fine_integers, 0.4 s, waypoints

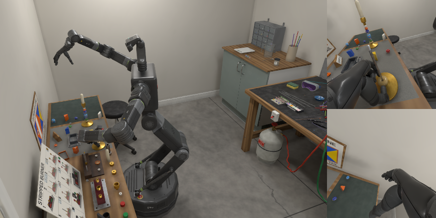R 580 -234 1272, 0 0 -100, 100 0 0, 96, tips 15 -12 123, 21 106 124, 4 106 125, -13 107 122, -28 104 102. L 325 248 876, -35 -21 -91, -42 91 -5, 17, tips 17 -23 106, 17 -67 108, 6 -44 67, -10 -41 60, -21 -40 54. Base. Camera -12 1637 1943, -7 -86 -51, -100 9 -1
57959,-23375,127239,-22218,-22202,36,9600,1494,-1203,12307,2112,10564,12424,394,10632,12533,-1255,10667,12163,-2816,10435,10223,32493,24752,87569,5772,-26784,1942,1728,1736,-2304,10624,1734,-6705,10788,626,-4360,6684,-966,-4148,5980,-2102,-4012,5438,0,0,0

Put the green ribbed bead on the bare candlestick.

58021,-23342,127228,-22223,-22204,24,9600,1492,-1200,12307,2112,10562,12425,393,10631,12533,-1256,10666,12164,-2816,10434,10224,38191,23529,90793,6851,-26676,2106,2604,1636,-1804,10624,1631,-7514,10792,626,-4358,7201,-966,-4148,6180,-2102,-4012,5638,-8,15,1
